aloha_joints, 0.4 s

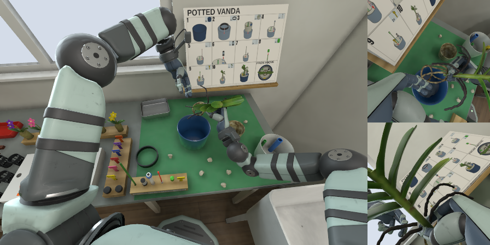R joints 86 24 45 103 -73 28 -25, 529 42 1054, 19 95 25, 96 -23 16, 0, tips 11 33 104, 15 38 103, 5 38 52, -9 37 47. L joints 127 9 36 52 58 -84 -32, 524 118 1107, -74 -38 -55, -65 20 74, 60, tips 13 -4 105, 20 -77 105, 5 -77 105, -8 -34 55. Torso joints 719. Base. Head 15 51. Camera 129 19 1446, 60 16 -78, 25 -97 0
[2.215, 0.163, 0.621, 0.909, 1.013, -1.462, -0.563, 0.75, 0.013, -0.004, 0.105, 0.020, -0.077, 0.105, 0.005, -0.077, 0.105, -0.008, -0.034, 0.055, 1.497, 0.416, 0.791, 1.801, -1.275, 0.481, -0.428, 0.00, 0.011, 0.033, 0.104, 0.015, 0.038, 0.103, 0.005, 0.038, 0.052, -0.009, 0.037, 0.047, 0.719, 0.000, 0.000, 0.000, 0.255, 0.895]

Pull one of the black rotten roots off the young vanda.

[2.222, 0.102, 0.569, 0.913, 0.981, -1.520, -0.568, 0.33, 0.013, -0.022, 0.104, 0.020, -0.060, 0.106, 0.005, -0.058, 0.105, -0.009, -0.034, 0.055, 1.378, 0.369, 0.919, 1.743, -1.285, 0.482, -0.507, 0.00, 0.020, 0.053, 0.095, 0.018, 0.025, 0.096, 0.005, 0.038, 0.053, -0.009, 0.036, 0.047, 0.719, 0.000, 0.000, 0.000, 0.254, 0.895]
